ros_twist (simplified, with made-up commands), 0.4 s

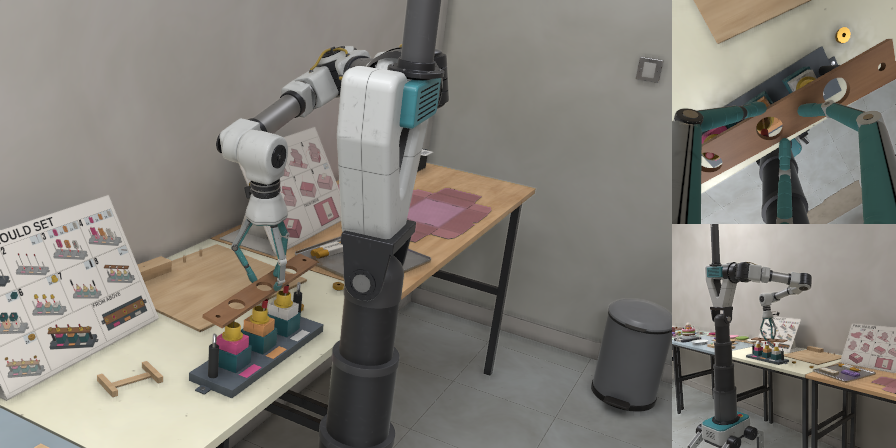R 292 -196 965, -2 -16 -99, -92 -37 8, 47, tips 0 -31 199, 22 13 198, -27 17 200. Base. Camera -386 1265 1705, 32 -88 -35, -92 -38 9

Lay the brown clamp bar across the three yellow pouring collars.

twist: {linear: {x: 0.012, y: 0.013, z: -0.002}, angular: {x: -0.04, y: 0.34, z: 0.02}}
gripper: {position: 0.032}
thumb: {thumb_x: 0.000, thumb_y: 0.000, thumb_z: 0.000}
index: {index_x: 0.000, index_y: 0.000, index_z: 0.000}
middle: {middle_x: 0.000, middle_y: 0.000, middle_z: 0.000}
cmd_vel: {linear: {x: 0.000, y: 0.000}, angular: {z: 0.000}}
